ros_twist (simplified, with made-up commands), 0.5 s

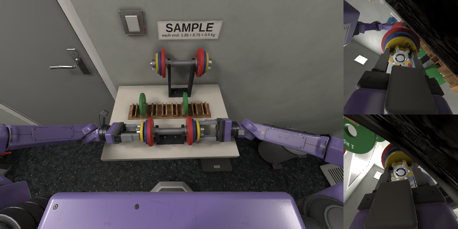R 373 -128 917, -3 100 0, -72 -2 -70, 58. L 366 143 916, 2 -100 -1, 87 2 -49, 58. Base. Head 0 57. Camera 120 1 1440, 54 0 -84, 0 -100 0

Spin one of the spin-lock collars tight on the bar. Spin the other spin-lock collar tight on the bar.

right_twist: {linear: {x: 0.001, y: 0.001, z: 0.001}, angular: {x: -0.07, y: 2.21, z: 0.00}}
right_gripper: {position: 0.044}
left_twist: {linear: {x: 0.000, y: -0.002, z: 0.000}, angular: {x: 0.06, y: -2.21, z: 0.00}}
left_gripper: {position: 0.044}
cmd_vel: {linear: {x: 0.000, y: 0.000}, angular: {z: 0.000}}
head: {pan: 0.00, tilt: 0.00}
